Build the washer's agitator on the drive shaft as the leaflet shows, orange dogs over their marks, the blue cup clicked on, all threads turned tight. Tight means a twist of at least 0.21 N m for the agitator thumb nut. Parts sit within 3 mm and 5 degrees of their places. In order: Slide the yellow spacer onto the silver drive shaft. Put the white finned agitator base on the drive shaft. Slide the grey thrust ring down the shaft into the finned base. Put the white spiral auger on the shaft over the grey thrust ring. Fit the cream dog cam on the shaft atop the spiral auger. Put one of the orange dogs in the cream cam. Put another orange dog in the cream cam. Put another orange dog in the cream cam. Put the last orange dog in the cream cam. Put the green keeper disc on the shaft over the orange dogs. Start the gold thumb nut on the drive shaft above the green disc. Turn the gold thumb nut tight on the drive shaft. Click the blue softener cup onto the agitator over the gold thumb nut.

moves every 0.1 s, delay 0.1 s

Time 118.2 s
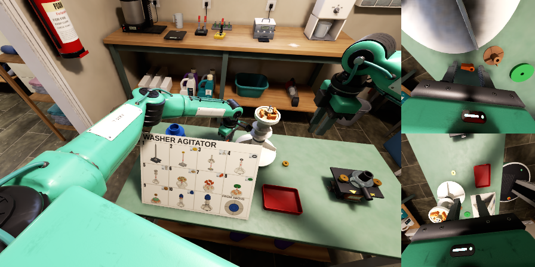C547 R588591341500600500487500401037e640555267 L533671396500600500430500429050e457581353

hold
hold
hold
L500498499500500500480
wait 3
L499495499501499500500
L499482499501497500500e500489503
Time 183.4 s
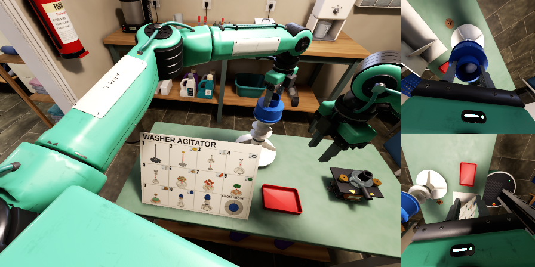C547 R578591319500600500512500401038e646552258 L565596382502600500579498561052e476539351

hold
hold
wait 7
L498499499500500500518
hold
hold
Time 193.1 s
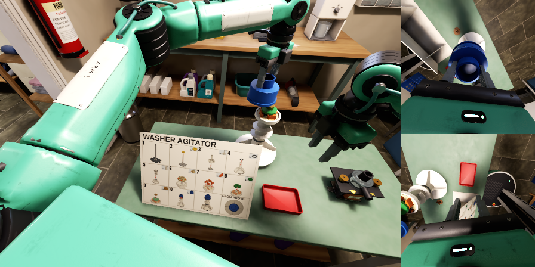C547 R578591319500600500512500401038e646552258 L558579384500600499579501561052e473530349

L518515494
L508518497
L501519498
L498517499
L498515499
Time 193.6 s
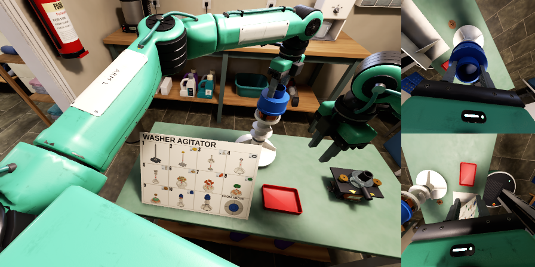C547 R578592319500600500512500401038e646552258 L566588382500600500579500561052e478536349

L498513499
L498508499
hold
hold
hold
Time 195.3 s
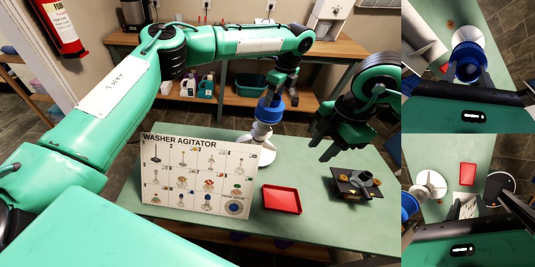C547 R578591319500600500512500401038e646552258 L566596382500600501579500561052e478539350

L499514499
L499516500
L499518500
L499520499
L499522499
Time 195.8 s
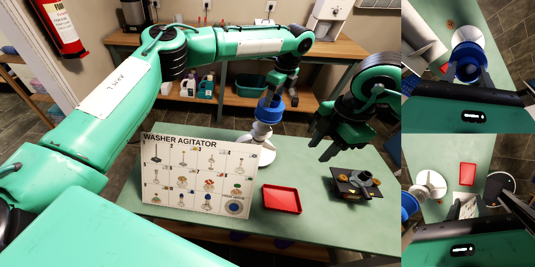C547 R579591319500600501512501401038e646553259 L566596383500600501579499561052e479540351

L499500501
hold
hold
hold
hold
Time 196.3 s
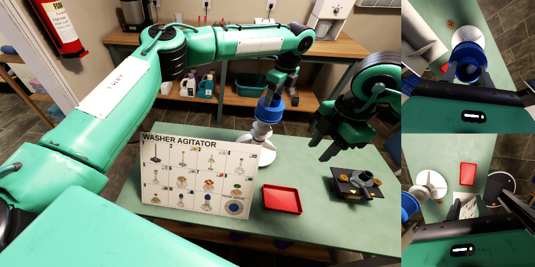C547 R578591319500600500512500401038e646552258 L566596382500600500579500561052e478540350

hold
L499498498
L499496498
hold
hold
hold
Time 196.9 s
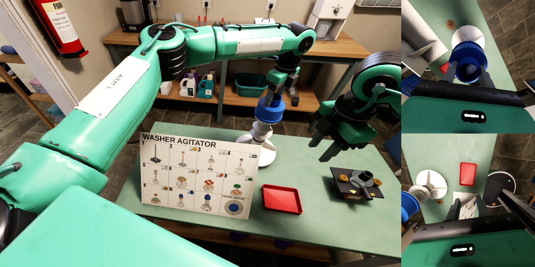C547 R578591319500600500512500401038e646552258 L566596382500600501579500561052e478539350

L499497499500500499518
hold
hold
hold
L498500499
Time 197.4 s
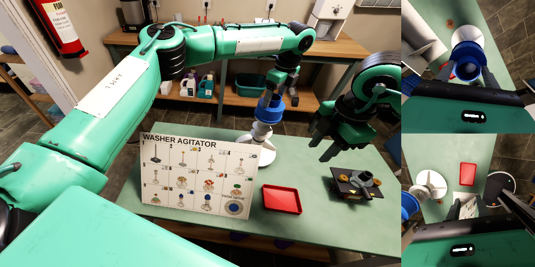C547 R578591319500600500512500401038e646552258 L566595382500600501579499561070e477539350

hold
L498493499
L498480499
L492470497
L480466492e482481502
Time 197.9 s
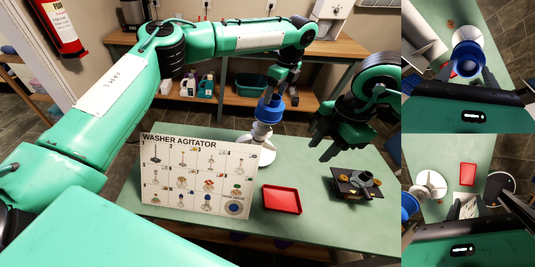C547 R578591319500600500512500401038e646552258 L565589381500600500579499561070e476536350

L464469487e465479506
L450477482
L445485480
L448488480
L457491483
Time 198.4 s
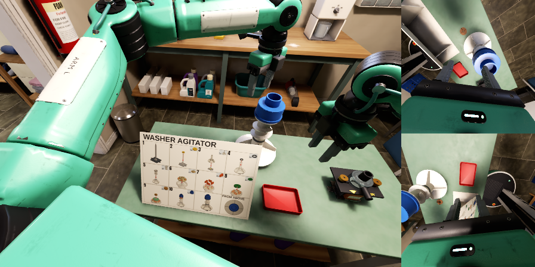C547 R578591319500600500512500401038e646552258 L542577373501600501579499561070e451528353

R500500499 L468493487
L481496492499500501500e484497499
L492498496
hold
hold
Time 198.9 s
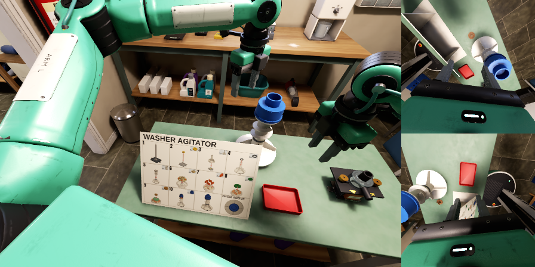C547 R578591319500600500512500401038e646552258 L533575369500600500579500561070e441526353

hold
L498499499
hold
L499499499
hold
hold
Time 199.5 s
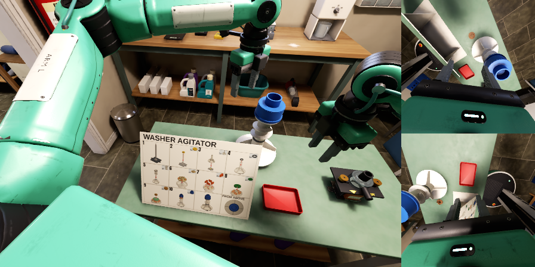C547 R578591319500600500512500401038e646552258 L533575369500600500579500561070e441526353

hold
hold
hold
hold
hold
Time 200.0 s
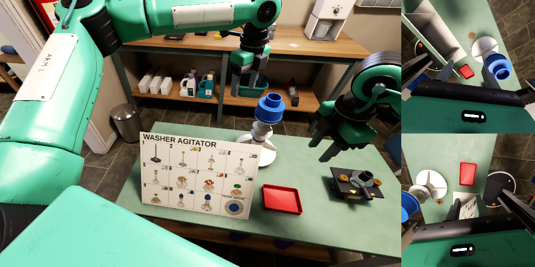C547 R578591319500600500512500401038e646552258 L533575369500600500579500561070e441526353

done
